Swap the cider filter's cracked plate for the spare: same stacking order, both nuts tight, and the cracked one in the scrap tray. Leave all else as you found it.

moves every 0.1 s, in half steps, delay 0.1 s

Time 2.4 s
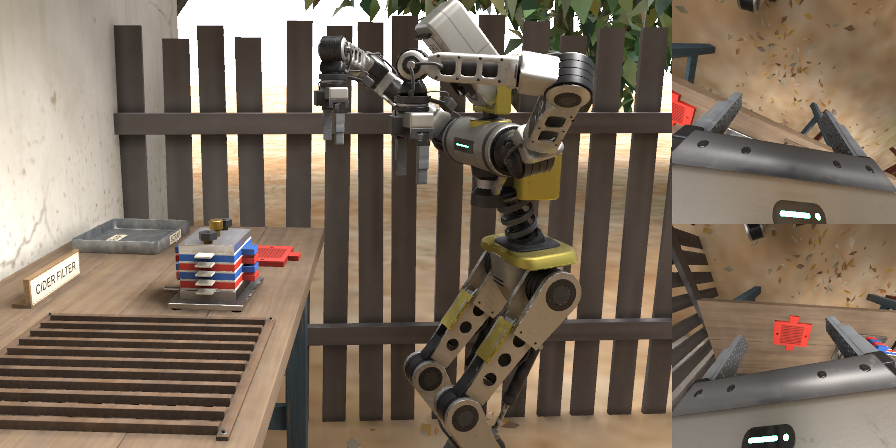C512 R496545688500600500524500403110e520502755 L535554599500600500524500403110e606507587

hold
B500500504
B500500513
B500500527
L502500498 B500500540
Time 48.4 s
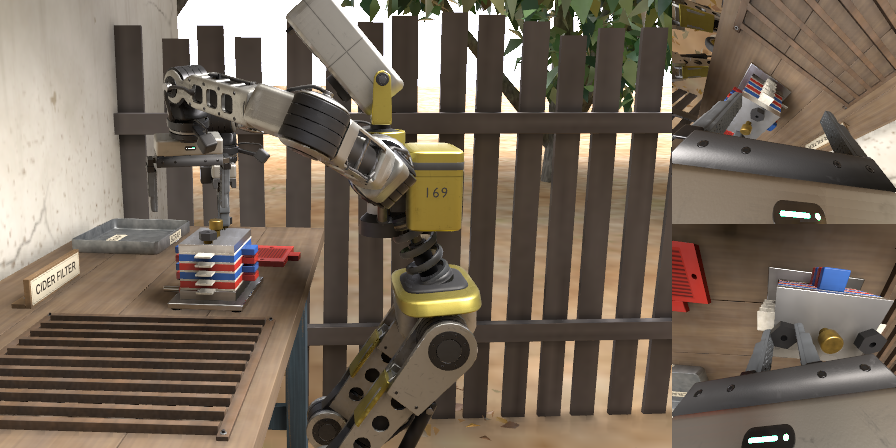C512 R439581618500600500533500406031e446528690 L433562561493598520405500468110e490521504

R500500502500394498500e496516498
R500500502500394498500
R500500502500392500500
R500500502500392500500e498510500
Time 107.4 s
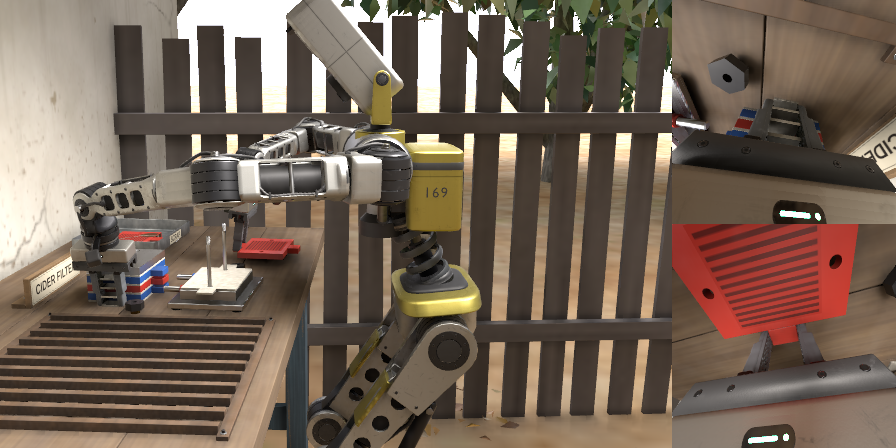C512 R438608681486599501490500401036e481546743 L387616589502598521401500510031e448548544

R481420437e444456459
R476434423e431460439
R474442415e433462435
R474442415
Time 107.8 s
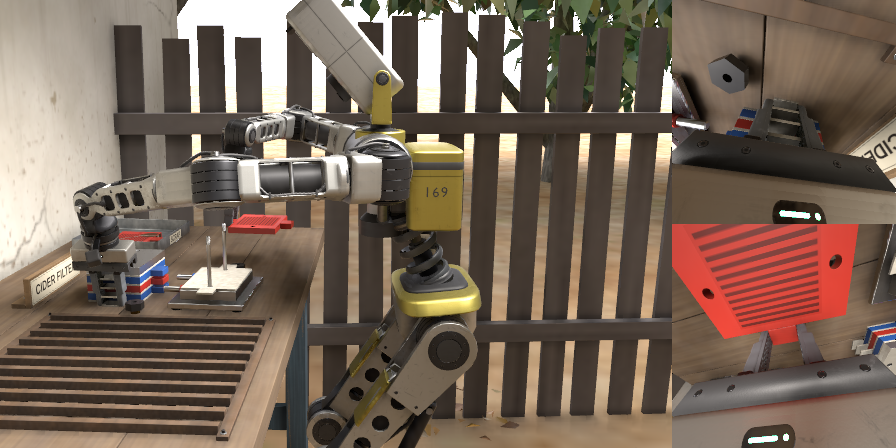C512 R434591668487599501490500401036e469537734 L387616589502598521401500510031e448548544

R474446413
R475454409
R477466403
R479480399e459476408
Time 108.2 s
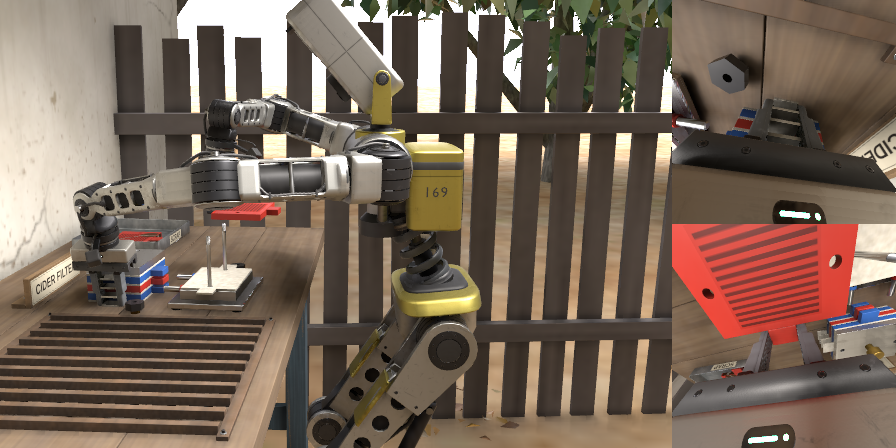C512 R428580649487599502490500401036e456530717 L387616589502598521401500510031e448548544

R481492397
R483498397
R483504397
R485504399
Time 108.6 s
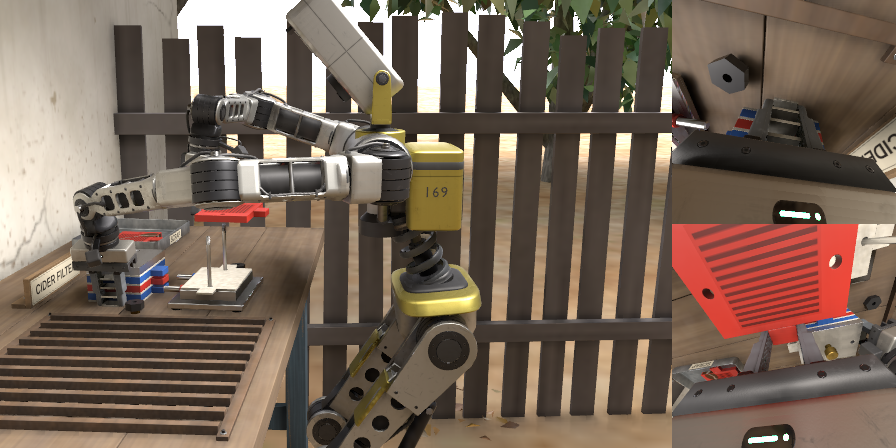C512 R423577626487599502489500401036e448527695 L387616589502598521401500510031e448548544

R488502415
R489502434
R492502466
R498500490
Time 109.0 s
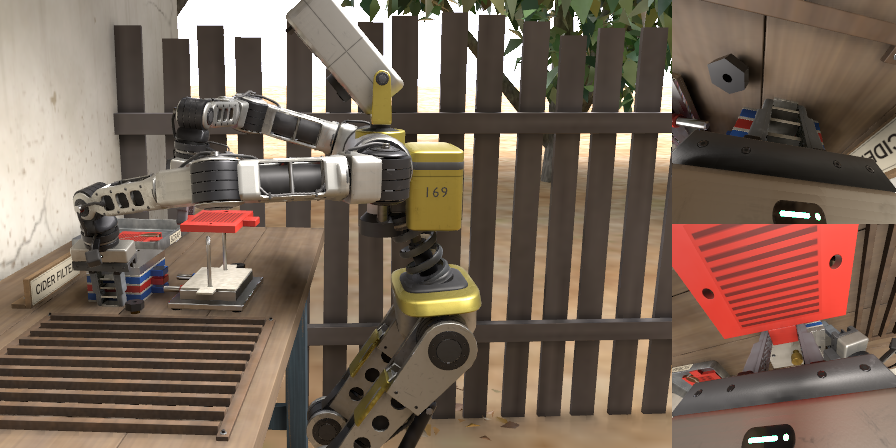C512 R420578607487599502489500401036e445528676 L387616589502598521401500510031e448548544

hold
hold
R500502500500498500500
R500504498500496500500
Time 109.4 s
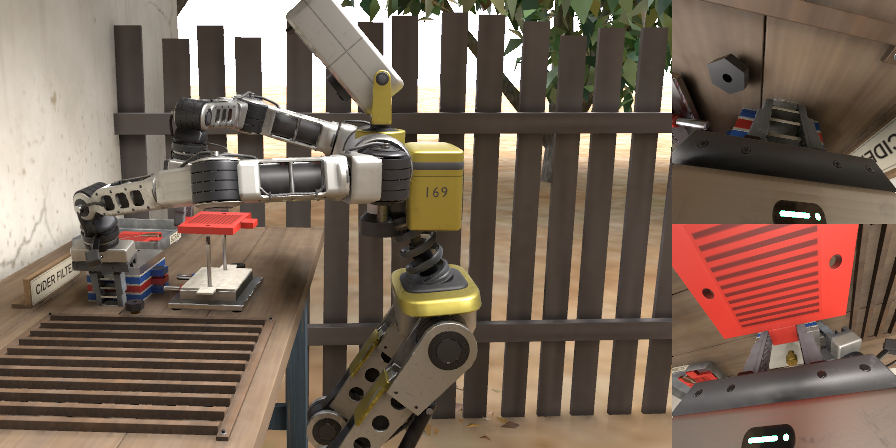C512 R420578606486599501490500401036e445528675 L387616589502598521401500510031e448548544

R500508498e500500498
R500512500
R502512502
R502514502
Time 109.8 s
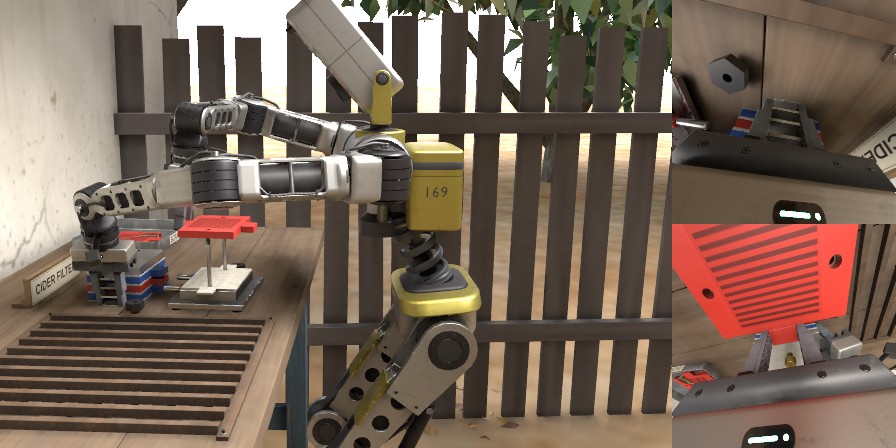C512 R420580605486599501491500400036e445528675 L387616589502598521401500510031e448548544

R500508500500500498500
hold
hold
hold
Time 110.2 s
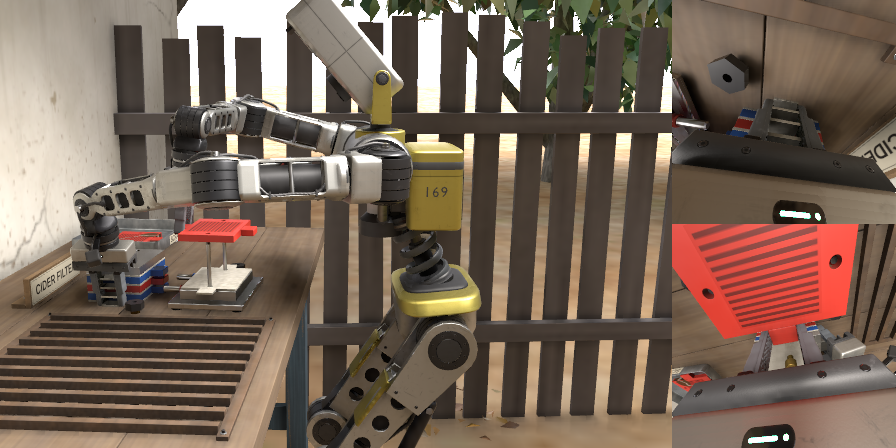C512 R420582605486599501491500400036e445529675 L387616589502598521401500510031e448548544

hold
hold
R502500500
hold
R502498500
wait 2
R500524500
R500552500
R500566500e494528500
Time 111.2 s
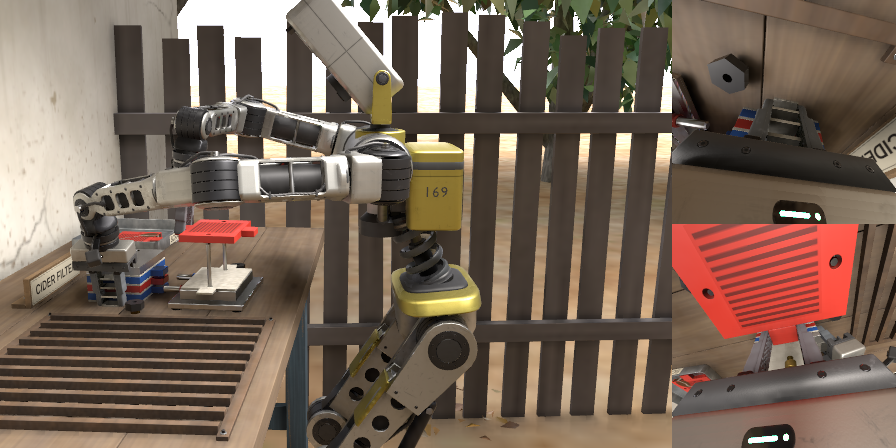C512 R420584605486599501491500400036e445530675 L387616589502598521401500510031e448548544

R502566500e496524502
R502562500e496526502
R502556500e496528500
R500540500e496526496
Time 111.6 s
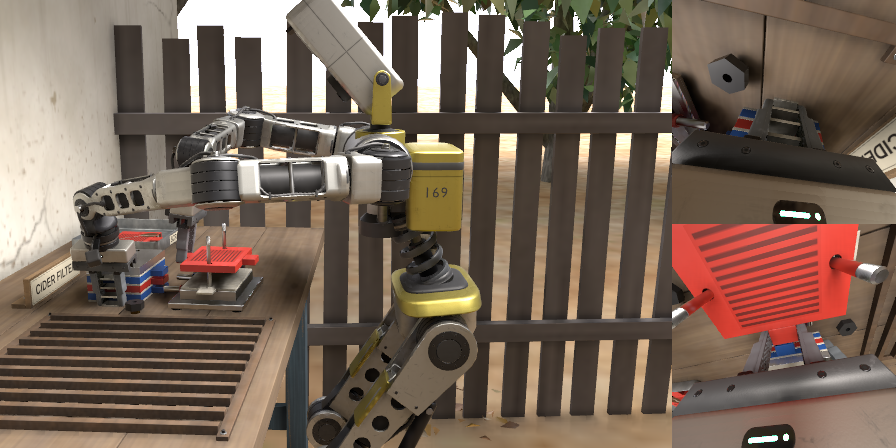C512 R420599605486599501491500400036e443537675 L387616589502598521401500510031e448548544

R500526500e498516498
R500512500
R502502500500500500517
hold
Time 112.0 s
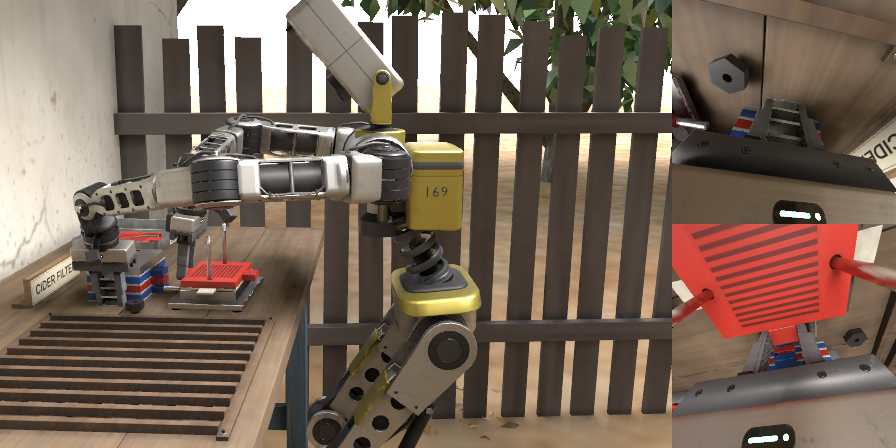C512 R420605605487599501491500400036e443540674 L387616589502598521401500510031e448548544

R500500500
hold
hold
hold
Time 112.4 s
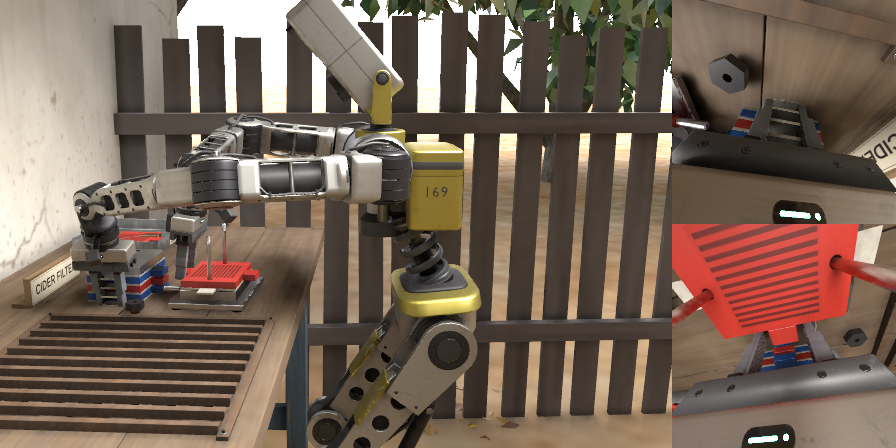C512 R420605605486599501491500400053e443540674 L387616589502598521401500510031e448548544

R500472502
R498446508500494500495
R491448526500480502500
R484464549500462502500
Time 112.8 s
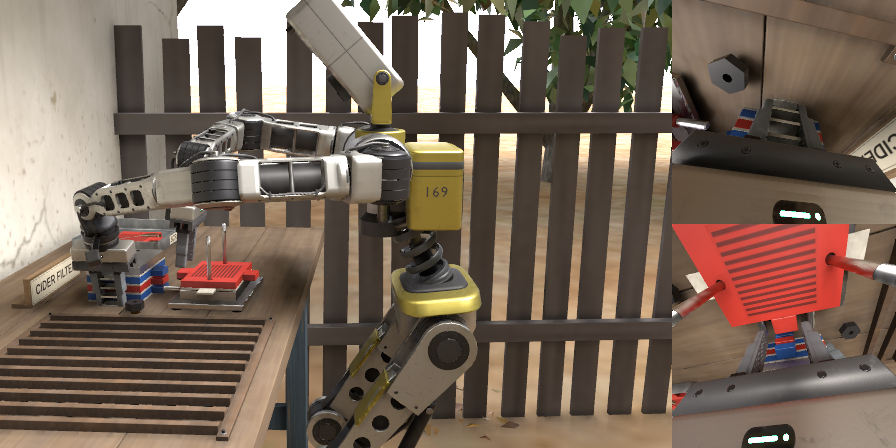C512 R420598607486599500495500400048e443538676 L387616589502598521401500510031e448548544

R478478573500442502500
R472488591500426502500
R469492600498420502500e521506605
R465494594498418502500e527508595
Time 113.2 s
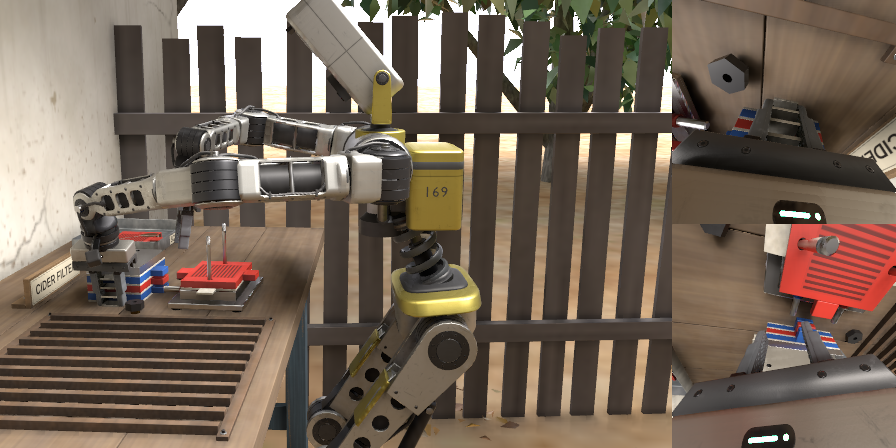C512 R414594624486599493541500409048e445537693 L387616589502598521401500510031e448548544

R454500572498414504500e519518561
R438508549498410504500e507528528
R427518520498410502500e493530488
R424530498496418502500e482530457
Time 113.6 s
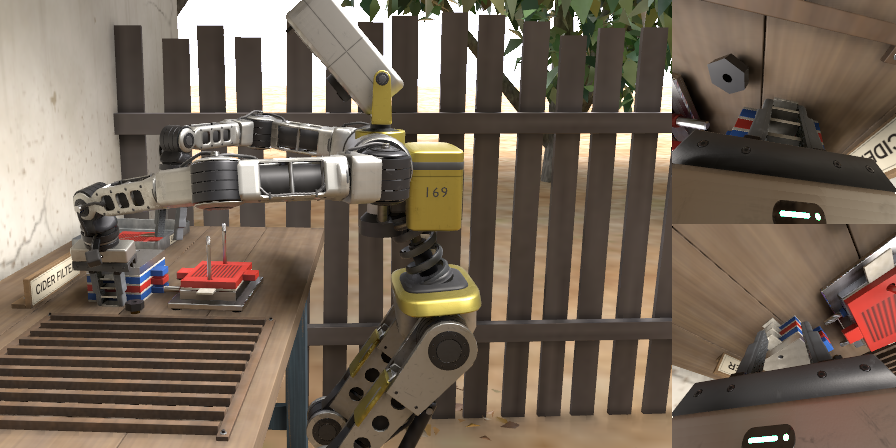C512 R403594638491598483588500452048e449540707 L387616589502598521401500510031e448548544

R443548485498440502500
R467562482500466502500
R485570481500484502500
R493568484
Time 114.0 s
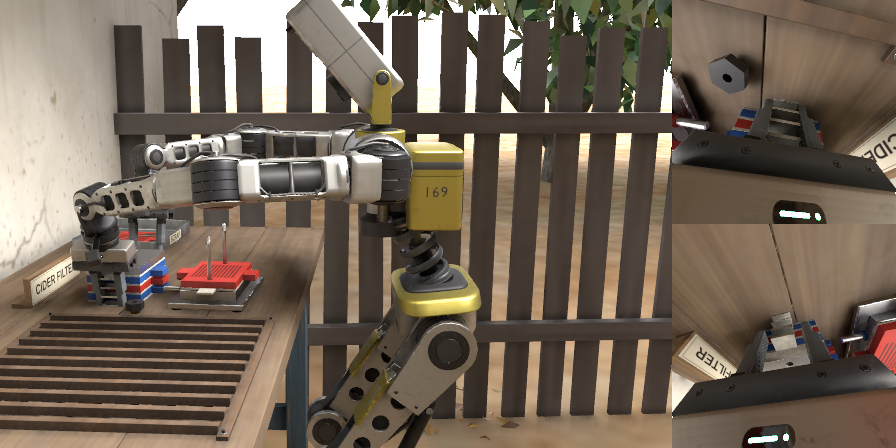C512 R392606635498598479599499489048e445548698 L387616589502598521401500510031e448548544

R500552490
R500534496
R500516498
R500504500500500500460
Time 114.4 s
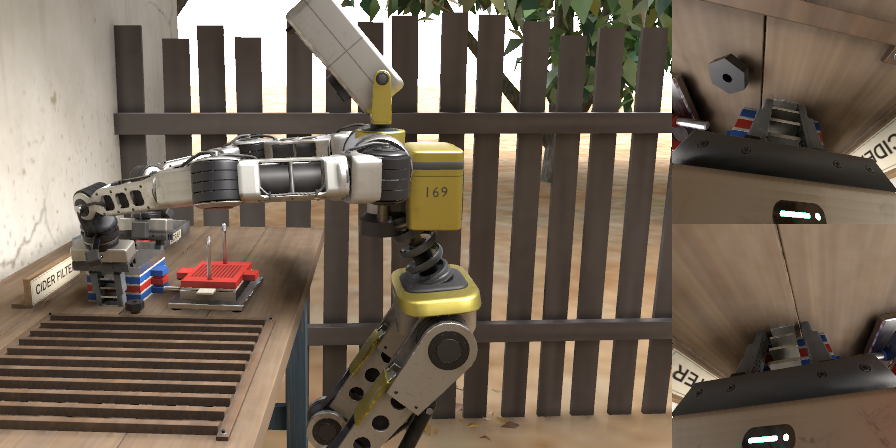C512 R392616634498598479599500490048e445554695 L387616589502598521401500510031e448548544

R502502500500500500460
R502502500500500500464
hold
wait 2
R502470498 L500466500
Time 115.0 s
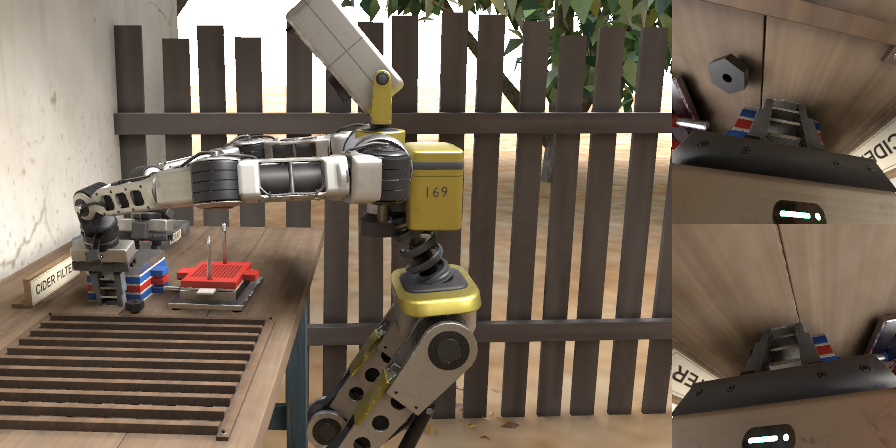C512 R391616634498598479599500490032e445554695 L387616589502598521401500510031e448548544

R502436498e500462506 L502432500
R508402500500500502500 L506400500
R520390499 L518392499
R540396494 L538400494e522444463
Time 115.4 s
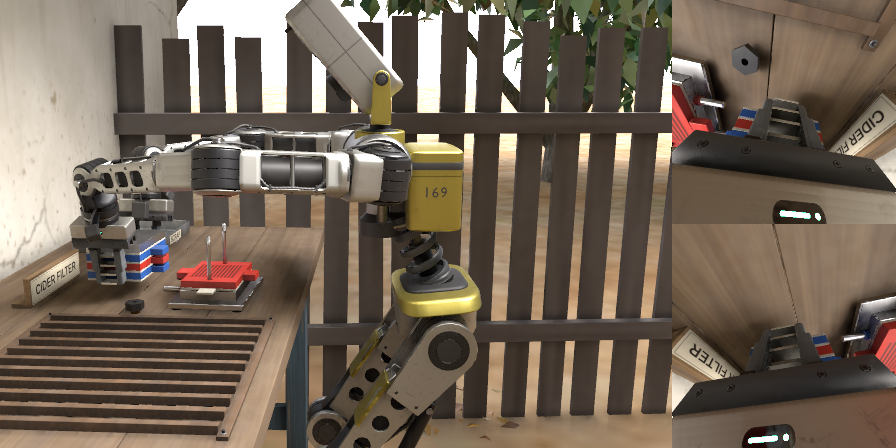C512 R393602633498598479599500490032e445548696 L388601589502598521401500511031e449542542

R562408489 L562412491e529448448
R578422488 L578424488e539454440
R585430488 L585434488e545460440
R593448485 L593450487e549470439
